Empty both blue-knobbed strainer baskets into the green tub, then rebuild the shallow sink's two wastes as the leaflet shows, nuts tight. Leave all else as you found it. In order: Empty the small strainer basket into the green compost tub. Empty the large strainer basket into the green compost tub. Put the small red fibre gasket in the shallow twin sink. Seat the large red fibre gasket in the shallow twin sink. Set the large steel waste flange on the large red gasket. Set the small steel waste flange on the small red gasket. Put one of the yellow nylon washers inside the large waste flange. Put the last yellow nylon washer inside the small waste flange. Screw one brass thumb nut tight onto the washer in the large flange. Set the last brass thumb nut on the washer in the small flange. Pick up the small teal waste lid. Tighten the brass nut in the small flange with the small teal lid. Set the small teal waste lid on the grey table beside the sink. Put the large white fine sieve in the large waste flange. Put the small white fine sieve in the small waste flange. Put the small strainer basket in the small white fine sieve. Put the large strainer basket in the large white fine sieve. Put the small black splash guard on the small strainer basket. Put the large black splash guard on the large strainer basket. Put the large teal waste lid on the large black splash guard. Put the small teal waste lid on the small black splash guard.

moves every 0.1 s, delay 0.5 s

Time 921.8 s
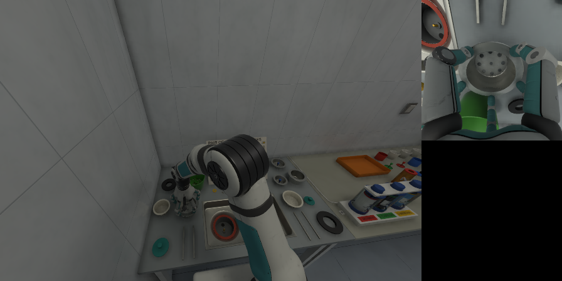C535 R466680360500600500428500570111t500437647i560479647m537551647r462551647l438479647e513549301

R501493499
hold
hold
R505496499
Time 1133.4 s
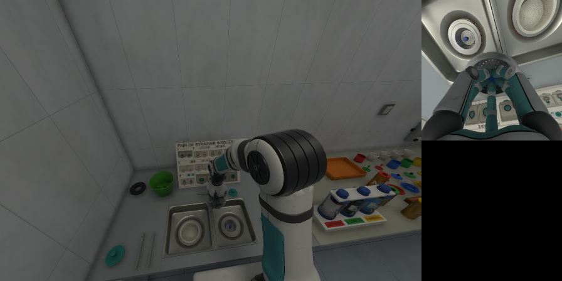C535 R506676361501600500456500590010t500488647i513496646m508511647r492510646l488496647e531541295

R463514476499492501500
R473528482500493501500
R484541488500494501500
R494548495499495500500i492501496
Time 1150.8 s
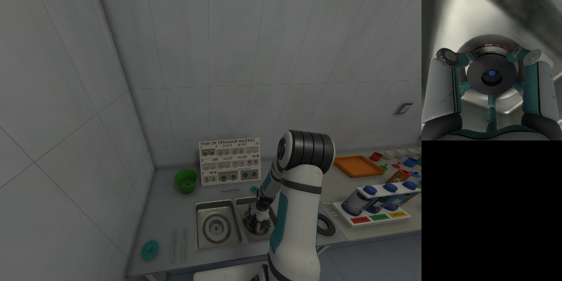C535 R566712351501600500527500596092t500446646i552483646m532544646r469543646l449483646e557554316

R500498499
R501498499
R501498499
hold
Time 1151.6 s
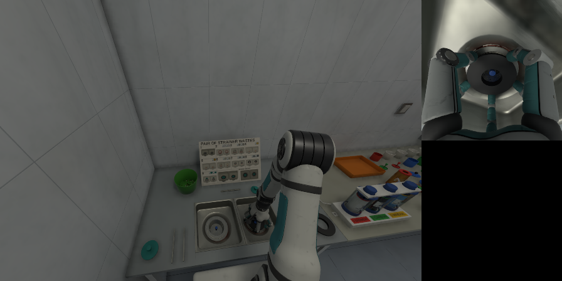C535 R566711351501600500527500596092t500446646i552484646m532544646r468543646l449483646e556554316

R500499499
R499499499
hold
hold
hold
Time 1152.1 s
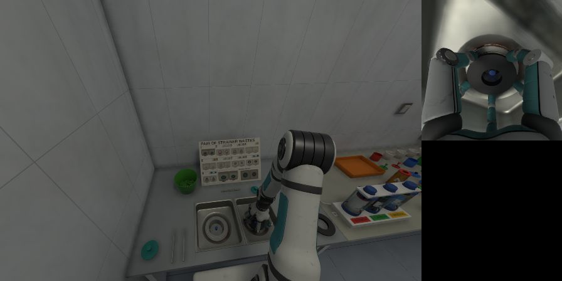C535 R566711351500600500527500596092t500446646i552483646m532544646r468544647l449484646e556554316

R499501500
R499502500
R500503500
R500503499
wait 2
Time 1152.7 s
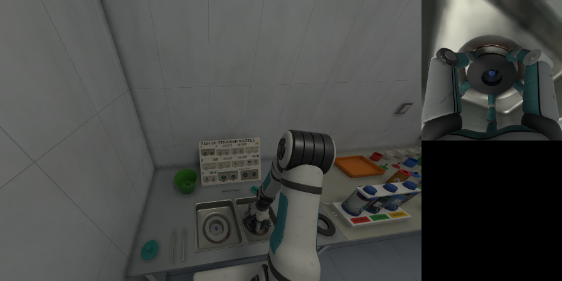C535 R566711351500600500527500596092t500446646i552483646m532544646r468544647l449484646e556553315

hold
hold
Rt500504499i493502499m496494499r504495499l506502499
Rt500501500i500500501m500500501r500500501l501500500
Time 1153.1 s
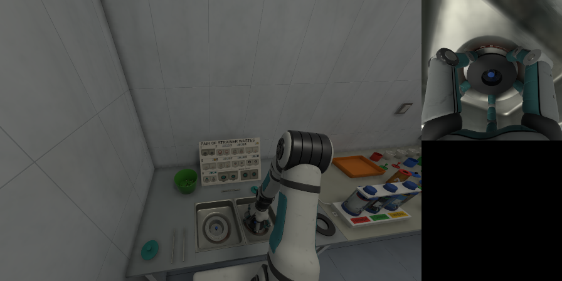C535 R566713351500600500527500596092t500446646i552483646m532544646r468544647l449484647e556555317

Rt500499500i501500500m500501500r500501500l499500500
hold
Rt500499500i501500500m501500500r499500500l499500500
Rt500499500i501500500m501500500r499501500
Rt500497500i503499500m502502500r498502500l497499500
hold
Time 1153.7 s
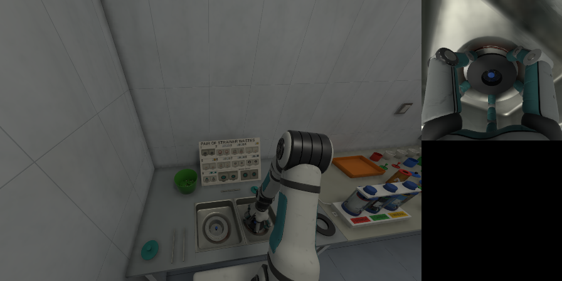C535 R565713351500600500527500596094t500446646i552483646m533544646r468544647l448484647e556555317

Ri501500500
Rm500501500
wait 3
R500498500
hold
R501499499
hold
hold
R500499499
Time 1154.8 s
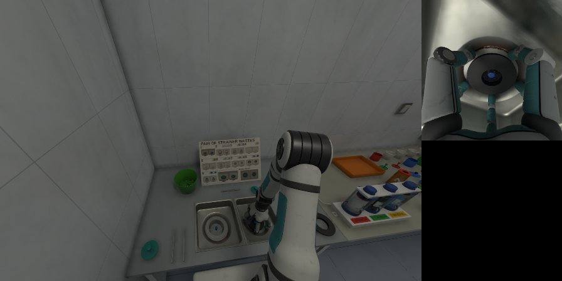C535 R565713351500600500527500596101t500442646i556482647m534547647r466547647l445483647e556555317

R500496499
R500492499
R500483499
R501471499
R506463498
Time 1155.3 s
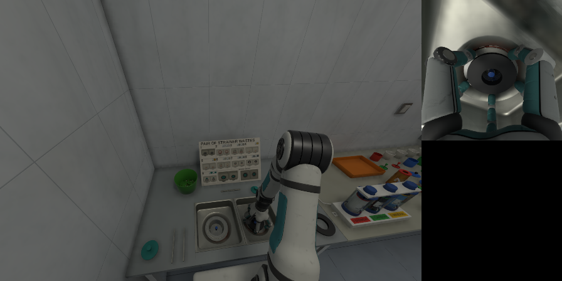C535 R566713351500600500527500596101t500442646i556482647m534547647r466547647l445483647e556554317

R515459497
R528464496t500496500i503499500m502503500r498503500l497498500
R541476494t500493500i506497500m504505500r496506500l493497500
R549486493500499500500t500490500i509496500m506508500r494508500l491497500
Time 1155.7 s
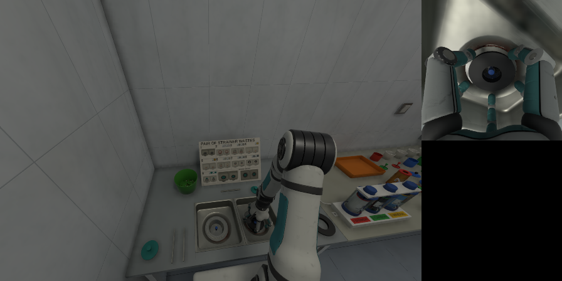C535 R565709351500600500527500596101t500442646i556482647m534547647r466547647l445483647e555552313

R552491492t500492500i508497500l492497500
R553493492
R553493492
R553493492499499499500l499500500
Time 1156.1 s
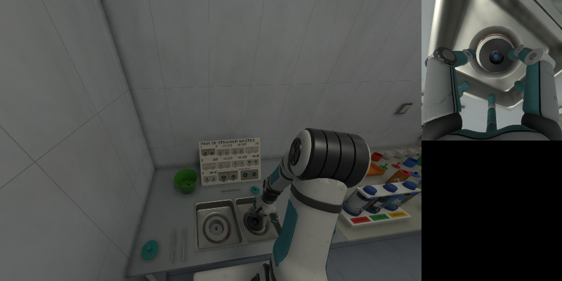C534 R572692350500600501527499596102t500441646i556482647m535548647r465548647l444482647e555543299

R553493492
R552494492
R552493493
R551493493
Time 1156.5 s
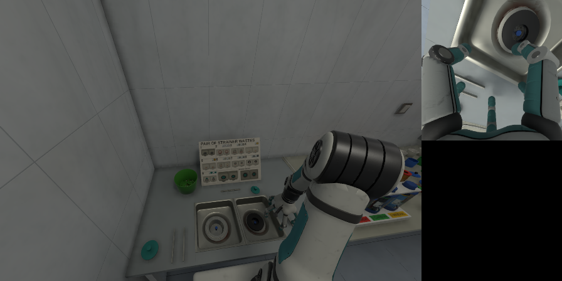C535 R594688347500600501526499597121t500431646i565479647m540555647r460555647l435479647e562543295

R551493492
R546494493500499500500
R537496494
R525501496500500499500
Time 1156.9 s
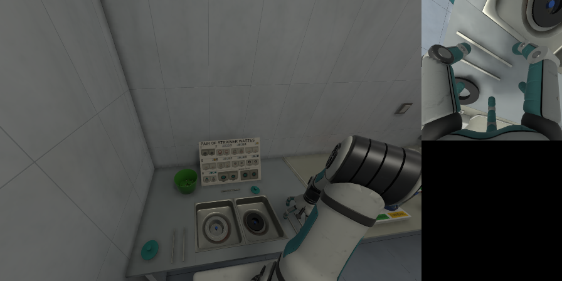C535 R615685344500600500525500597122t500431646i566478647m540556647r460555647l434479647e571546294

R512506498
R503506499
R500502499
hold
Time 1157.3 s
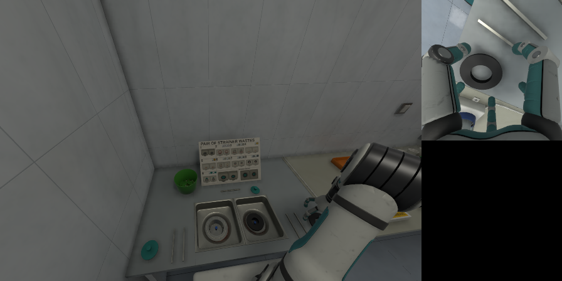C535 R640682341499600500524500597122t500431646i566478647m541556647r460555647l434479647e581550294

hold
R499499500
hold
hold
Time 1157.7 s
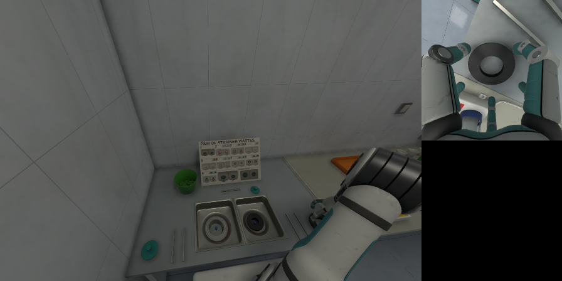C535 R647684340500600500524500597122t500431646i566478647m541556647r460555647l434479647e585553295

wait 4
R498499499
hold
R499499500
hold
hold
R499503499
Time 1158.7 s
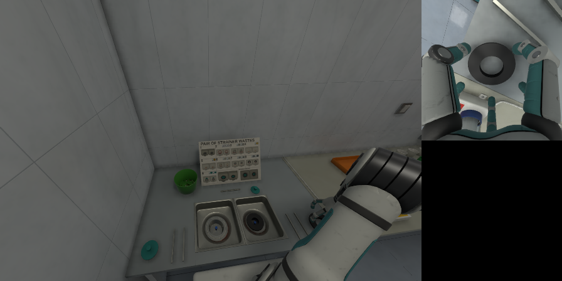C535 R647684340500600500524500597122t500431646i566478647m541556647r460555647l434479647e586553295

R499507499
R500511498
R500514498
R499514499
R499512500
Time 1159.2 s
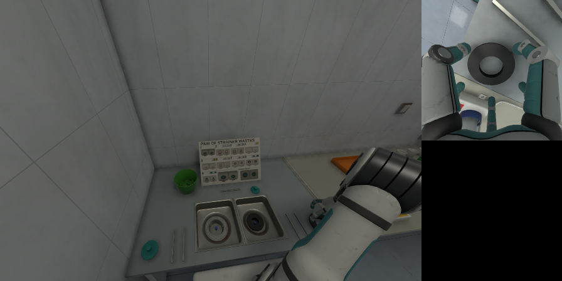C535 R647684340500600500524500597122t500431646i566478647m541556647r460555647l434479647e585553295

R499509500
R499507499
R499504499
hold
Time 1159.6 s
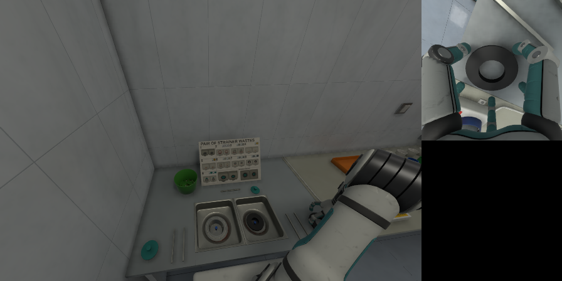C535 R647690340500600500524500597122t500431646i566478647m541556647r460555647l434479647e588555296

hold
Rt500503500i499501500m499499500r501499500l501500500
Rt500506500i495502500m497496500r502497500l504501500
hold
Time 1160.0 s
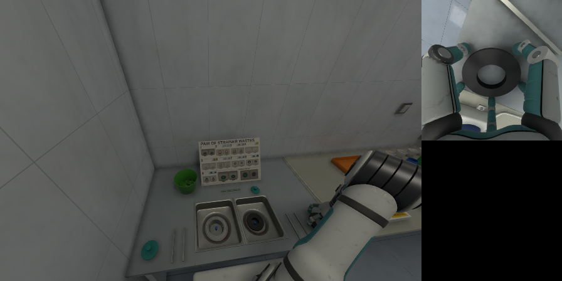C535 R647694340500600500524500597122t500431646i566478647m541556647r460555647l434479647e590558298

Ri495501500m497496500r503497500l504502500
Ri495501500m497496500r503497500l504502500
Rt500497500i495501500m500499500r503497500l505502500
Rt500499500i498501500m499498500r501499500l502500500
Rt500503500i493503500m495494500r504494500l507502500
Rt500508501i488504500m492490500r507490500l512504500
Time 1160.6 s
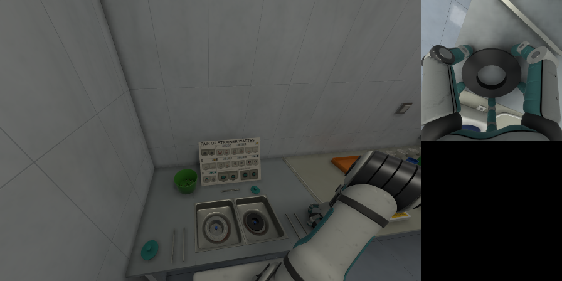C535 R647694340500600500524500597115t500435646i562480647m538553647r461553647l437479647e590558298

Rt500509500i486505499m491488499r508489499l514505499
R500498499
R500496499
R499493499
R499488499
R499485500
R499488499
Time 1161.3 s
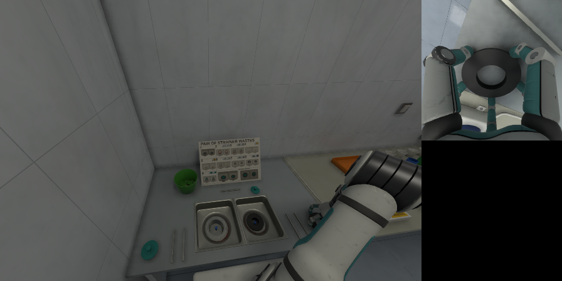C535 R647694340500600500524500597110t500436647i559480647m537550647r463551647l440480647e590558298

R499492499
R499495499
hold
hold
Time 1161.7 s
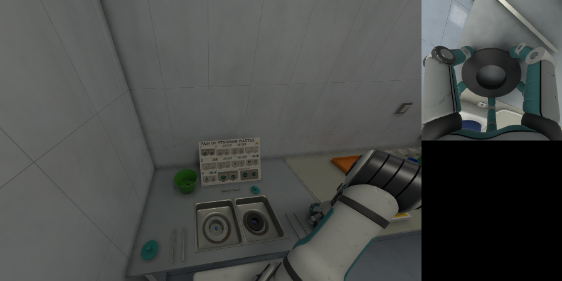C535 R647691340500600500524500597110t500436647i559480647m537550646r463551647l440480647e589556297

hold
R496498500500499500500
R491496500
R479496500500498500500
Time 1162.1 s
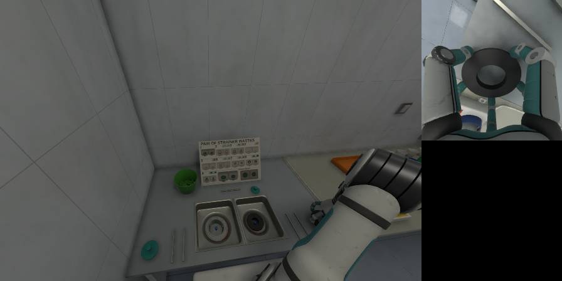C535 R647688340500600500524500597110t500436647i559480647m537550646r463551647l440480647e587555296

R468498500500496500500
R457499500500494500500
R450499501500494500500
R447499501500493500500
R446499501500493500500
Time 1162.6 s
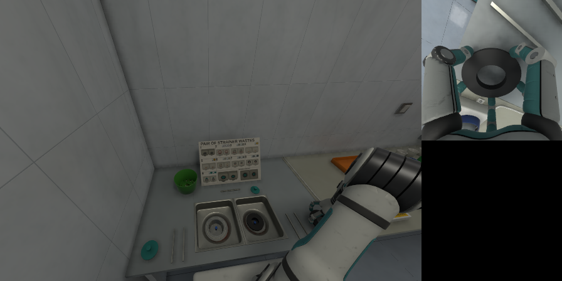C535 R644687340500600500523500597110t500436647i559480647m537550646r463551647l440480647e586554296

R447499501501493501500
R447500501501493501500
R447500501500493501500
R447499501500493500500
